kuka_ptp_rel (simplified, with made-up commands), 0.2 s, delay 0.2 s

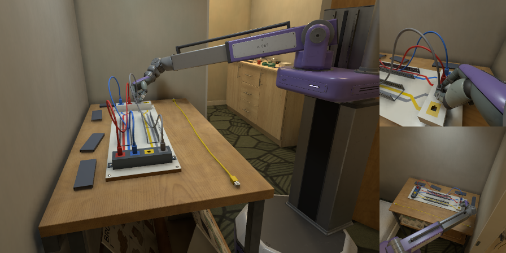R joints 48 78 263 55 -71 -39, 680 -428 44, 15 61 -78, 98 -20 4, 0, tips 20 42 121, 18 65 123, 7 33 70, -8 29 64, -17 31 56. Torso joints 689. Base. Camera 947 765 349, -38 -86 -35, -91 41 0

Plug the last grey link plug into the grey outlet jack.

PTP_REL {A1 0.04, A2 0.04, A3 0.4, A4 -0.01, A5 -0.06, A6 0.01}
GRIP(0.4)
SET_thumb({thumb_x -0.3, thumb_y -0.9, thumb_z -0.5})
SET_index({index_x 0.2, index_y 1.7, index_z 0.2})
